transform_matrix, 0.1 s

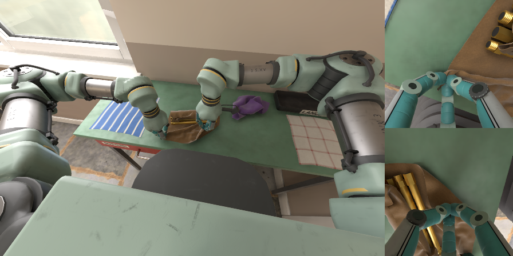R 413 7 796, 0 -1 -100, -87 49 0, 0, tips 0 -3 146, 3 5 148, -9 5 151. L 360 190 758, 0 -9 -100, 89 -46 4, 0, tips 0 4 148, 10 -6 148, -5 -5 149. Base. Head 10 56. Camera 95 14 1247, 55 10 -83, 17 -99 0
right matrix: -0.487 -0.874 -0.002 0.413 -0.874 0.487 -0.005 0.007 0.006 0.000 -1.000 0.796; gripper: 0.000; thumb: 0.000 -0.003 0.146; index: 0.003 0.005 0.148; middle: -0.009 0.005 0.151
left matrix: 0.461 0.887 -0.002 0.360 0.884 -0.460 -0.090 0.190 -0.081 0.040 -0.996 0.758; gripper: 0.000; thumb: 0.000 0.004 0.148; index: 0.010 -0.006 0.148; middle: -0.005 -0.005 0.149
base: 0.000 0.000 0.000
head: 0.173 0.976

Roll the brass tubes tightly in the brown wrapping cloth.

right gripper: 0.053; thumb: 0.000 0.027 0.123; index: -0.033 -0.019 0.109; middle: 0.033 -0.019 0.109
left matrix: 0.461 0.887 -0.002 0.360 0.883 -0.460 -0.090 0.190 -0.081 0.039 -0.996 0.758; gripper: 0.052; thumb: 0.000 -0.030 0.122; index: -0.027 0.016 0.113; middle: 0.035 0.020 0.108
